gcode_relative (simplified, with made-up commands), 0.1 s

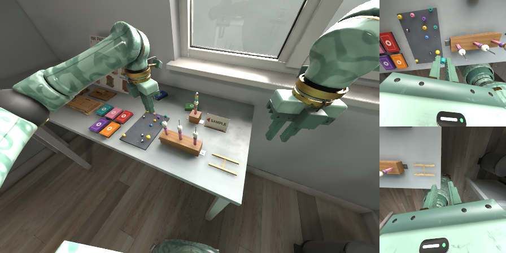R 439 -188 212, 0 0 -100, 0 -100 0, 26. L 545 210 168, 1 0 -100, -57 -82 -1, 13. Base. Camera 206 11 475, 66 9 -74, 14 -99 0

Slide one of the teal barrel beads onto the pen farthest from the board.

T2 G91 G1 X-5.4 Y-19.5 Z7.9 A0.0 B0.0 C0.0 S8.9
